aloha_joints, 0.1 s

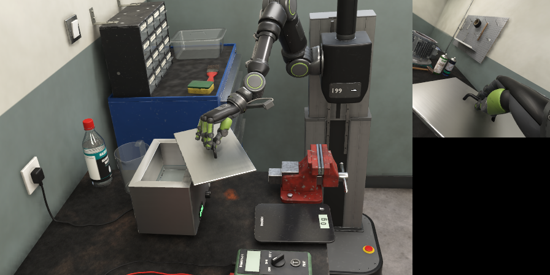R joints 161 13 -17 108 63 27 -40, 560 -402 1058, 43 -21 -88, 50 -76 43, 0, tips 17 44 113, 24 63 113, 8 55 115, -11 53 111, -28 74 99. Torso joints 749. Camera 1613 -182 1668, -86 -19 -48, -16 98 -9
[2.818, 0.220, -0.300, 1.880, 1.093, 0.473, -0.703, 0.00, 0.017, 0.044, 0.113, 0.024, 0.063, 0.113, 0.008, 0.055, 0.115, -0.011, 0.053, 0.111, -0.028, 0.074, 0.099, 0.749]

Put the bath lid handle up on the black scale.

[2.851, 0.236, -0.217, 1.928, 0.954, 0.437, -0.661, 0.00, 0.019, 0.061, 0.106, 0.023, 0.054, 0.111, 0.006, 0.047, 0.110, -0.011, 0.052, 0.111, -0.028, 0.076, 0.099, 0.749]
